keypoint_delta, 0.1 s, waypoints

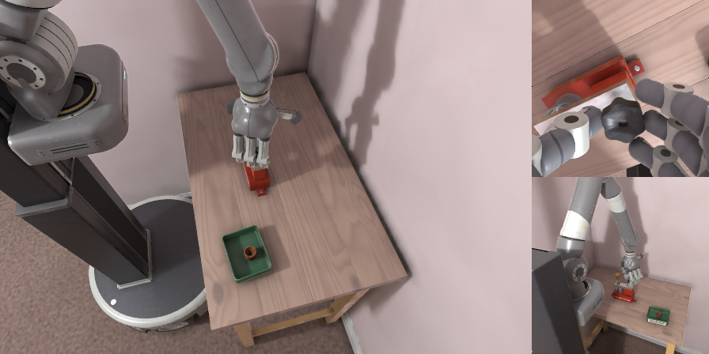R -24 634 504, 0 100 0, -25 0 -97, 33, tips 0 -27 176, 30 21 177, 0 30 179, -30 20 177. Camera 798, 0 83 55, 100 0 0

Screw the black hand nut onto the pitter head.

R502514502496501486503501513t500507498i500500500m500489497r500500500
